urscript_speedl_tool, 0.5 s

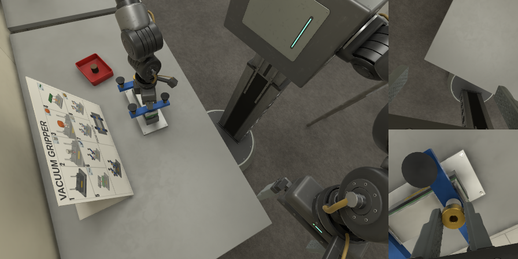R -83 689 441, 0 100 0, 18 0 -98, 27. L 226 406 23, 0 100 0, -68 0 73, 110. Base. Camera 840, 11 89 44, 99 -12 0

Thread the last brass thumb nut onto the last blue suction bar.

speedl(in_tool([0.000, 0.000, 0.001, 0.00, 0.00, 0.82]), a=5) # right
rq_move(214) # right
speedl(in_tool([0.000, 0.000, 0.000, 0.00, 0.00, 0.00]), a=5) # left
rq_move(0) # left
set_base([0.000, 0.000, 0.000])
